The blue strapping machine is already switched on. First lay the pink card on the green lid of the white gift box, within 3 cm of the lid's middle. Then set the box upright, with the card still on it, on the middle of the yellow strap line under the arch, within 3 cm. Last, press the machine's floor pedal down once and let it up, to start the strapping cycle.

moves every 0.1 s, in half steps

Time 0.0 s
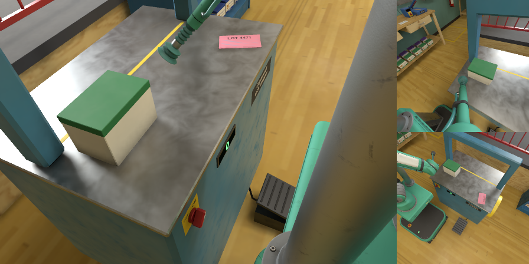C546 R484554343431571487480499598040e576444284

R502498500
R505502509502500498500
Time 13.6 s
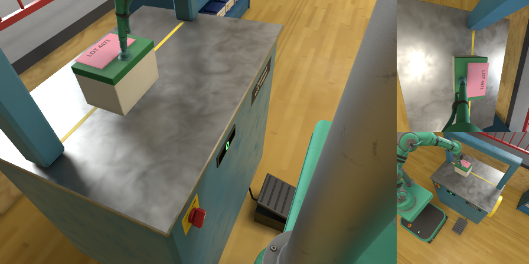C546 R450586397477595519406473522000e529460328

R499498583
R497498583502502502500
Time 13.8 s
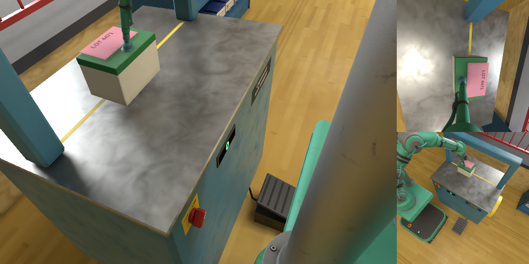C546 R450586407477596519406473523000e527463333

R499498577
R499498569
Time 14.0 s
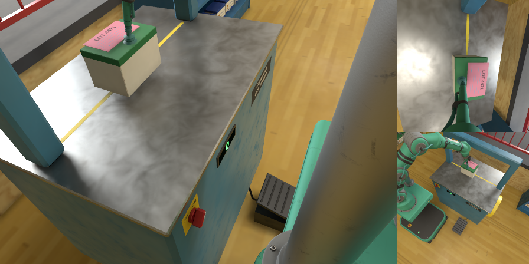C546 R450586415478596519406474523000e526467338

R500498559502500502500
R499498551
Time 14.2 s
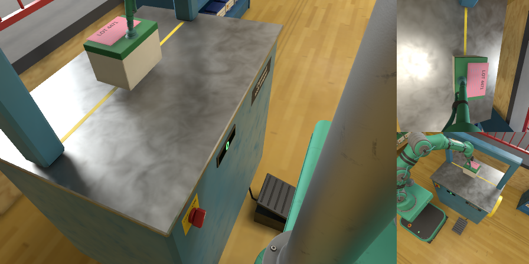C546 R450586421478596519406474523000e525470342

R499498538
R500498526
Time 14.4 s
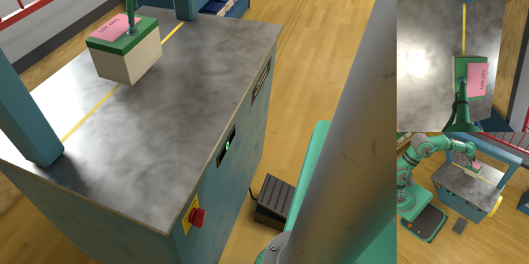C546 R450586424478596519406474523000e524472344

R500496514
R501496506
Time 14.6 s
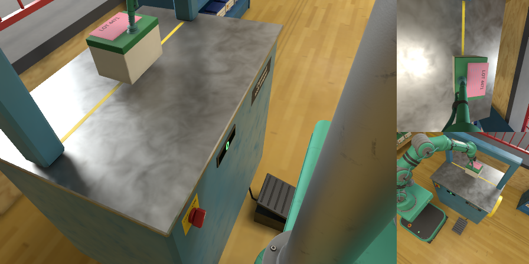C546 R450586426478596519406474523000e524473345

hold
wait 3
R498498502
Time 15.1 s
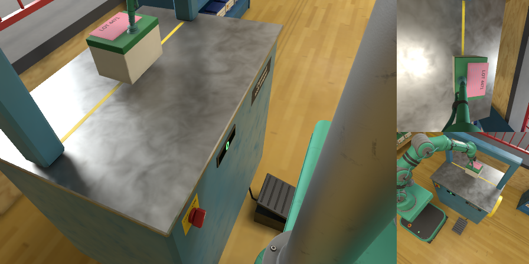C546 R450586426478596519406474523000e524473345

hold
hold
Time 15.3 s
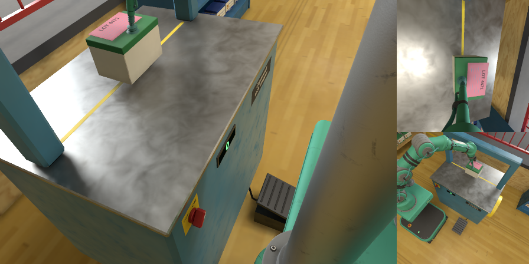C546 R449586426478596519406474523000e524473345

R500498500
hold
R500500500
R500506502
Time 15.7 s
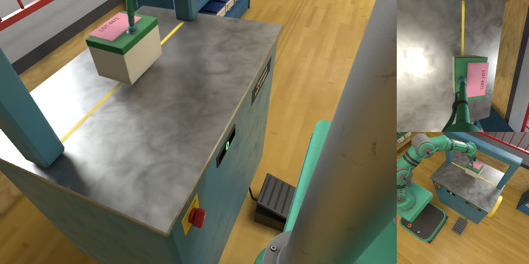C546 R449586426478596519406474523000e524473345

R502516502
R502520502
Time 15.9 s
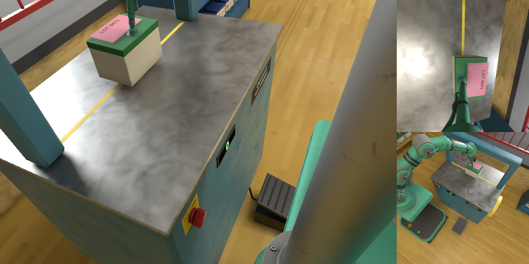C546 R449588426478596519406474523000e524474346

R500518500
R500510500
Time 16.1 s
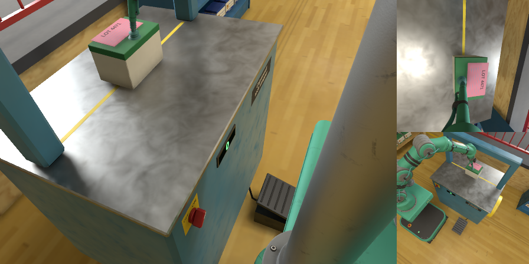C546 R449591426478596519406474523000e523475346

R500504500500500500530
hold
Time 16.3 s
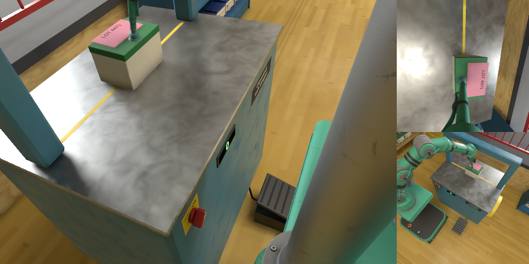C546 R449591426478596519406474523000e523475347

hold
hold
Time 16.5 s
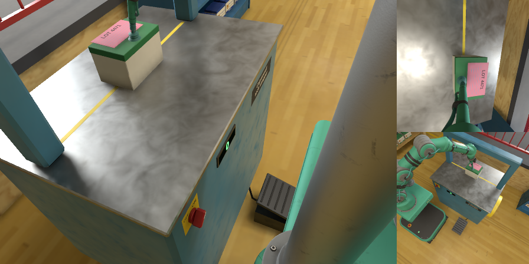C546 R449591426478596519406474523040e523475347

hold
hold
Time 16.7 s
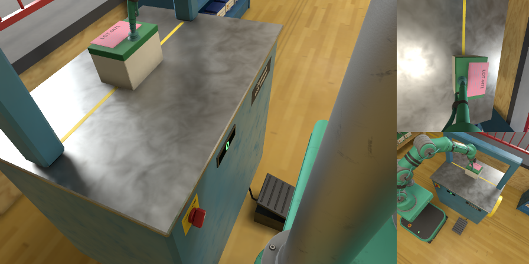C546 R449591426478596519406474523040e523475346

hold
hold
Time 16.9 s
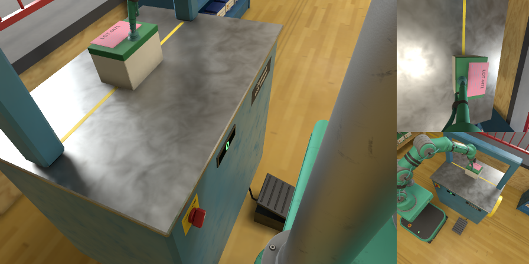C546 R449591426478596519406474523040e523475346

R507484495
R515466492
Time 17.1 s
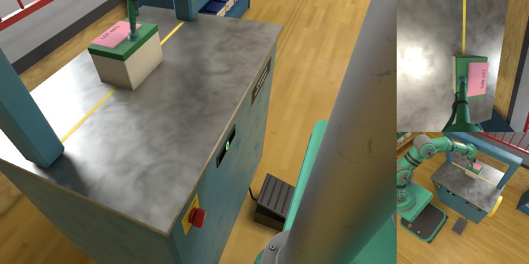C546 R450590426478596519406474523040e524474346

R539452487500504500500
R566454483500508500500
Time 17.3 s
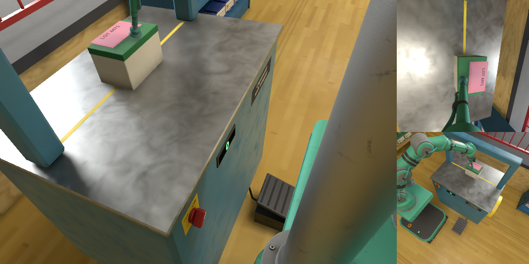C546 R453586424478596520407474524040e527470343

R590472481500510502500
R605498483498512502500
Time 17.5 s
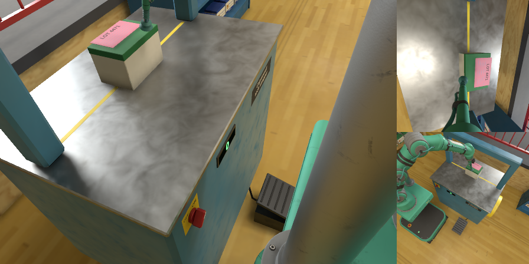C546 R463582422478595521408473528040e533464340

R611510485498514500500
R611512485500514498500
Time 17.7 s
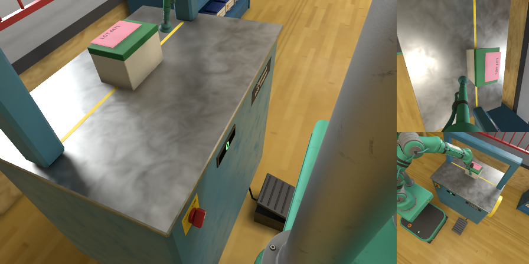C546 R475584421478595522410472533040e539460337

R611510485500514500500
R611512485498516500500
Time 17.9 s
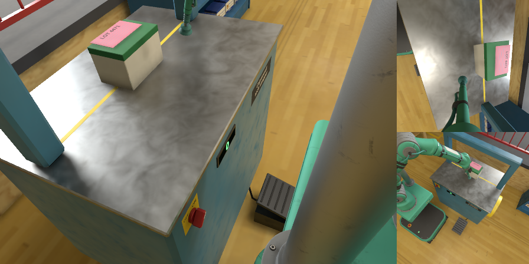C546 R487585419479595523412471537040e545457334

R611510485498516500500
R609512485500514498500
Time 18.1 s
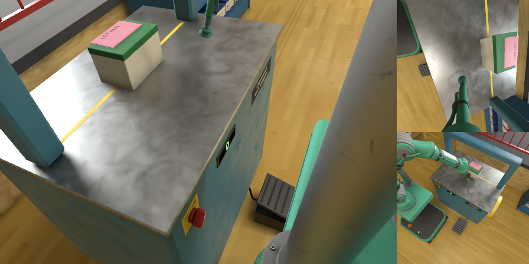C546 R499586418480595524414471543040e550455332

R611516485500514498500
R609522485500516500500
